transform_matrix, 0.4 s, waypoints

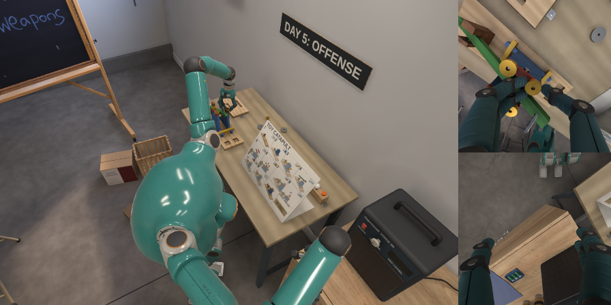R 453 -239 339, 0 0 -100, 0 100 0, 126, tips 0 -75 146, 12 74 147, -12 74 147. L 70 698 178, -4 1 -100, 95 -30 -4, 20, tips 0 19 145, 12 -19 147, -12 -18 146. Base. Camera 242 -544 1204, -9 66 -75, 99 12 -1
right matrix: -1.000 -0.001 -0.004 0.453 -0.001 1.000 0.004 -0.239 0.004 0.004 -1.000 0.339; gripper: 0.126; thumb: 0.000 -0.075 0.146; index: 0.012 0.074 0.147; middle: -0.012 0.074 0.147
left matrix: 0.300 0.953 -0.040 0.070 0.954 -0.300 0.010 0.698 -0.003 -0.041 -0.999 0.178; gripper: 0.020; thumb: 0.000 0.019 0.145; index: 0.012 -0.019 0.147; middle: -0.012 -0.018 0.146
base: 0.000 0.000 0.000

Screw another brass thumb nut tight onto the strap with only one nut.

right matrix: -1.000 -0.001 -0.003 0.453 -0.001 1.000 0.004 -0.239 0.003 0.004 -1.000 0.339
left matrix: 0.921 0.389 -0.019 0.069 0.389 -0.921 0.031 0.697 -0.005 -0.036 -0.999 0.177; gripper: 0.002; thumb: 0.000 0.009 0.142; index: 0.012 -0.009 0.144; middle: -0.012 -0.012 0.144
